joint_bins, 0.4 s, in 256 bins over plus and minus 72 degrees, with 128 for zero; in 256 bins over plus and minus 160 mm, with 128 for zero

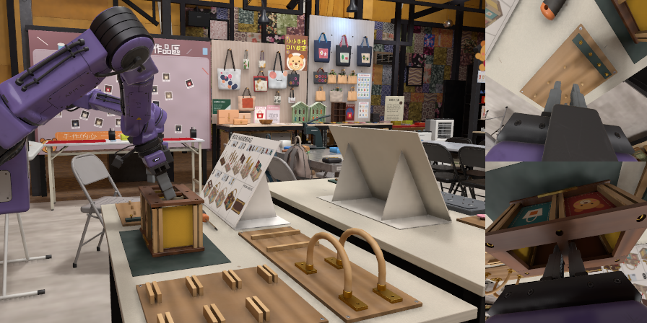R joints 130 19 55 117 -66 -70 116, 461 -41 128, 36 -4 -93, 10 99 0, 15. L joints 123 52 53 104 -47 -90 9, 503 254 118, 0 0 -100, -88 -48 0, 22. Torso joints 683. Base. Camera 143 -1082 363, 46 88 -14, 89 -46 0

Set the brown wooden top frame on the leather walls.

127 128 128 128 127 128 129 1 128 128 128 128 128 128 128 59 128 128 128 128
